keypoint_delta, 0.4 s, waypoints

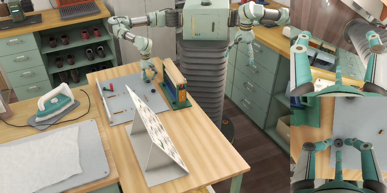R -66 936 1465, 0 100 0, -100 0 4, 36, tips 0 -26 147, 23 13 146, -22 13 146. L 449 721 1283, 0 100 0, -97 0 23, 142, tips 0 82 147, 71 -41 147, -71 -41 147. Base. Camera 1875, -5 59 80, 100 9 0

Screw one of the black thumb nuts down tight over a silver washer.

R500514500505500499496500499t500500500i500500500m500500501 L500500500500500500500500500 B500500500
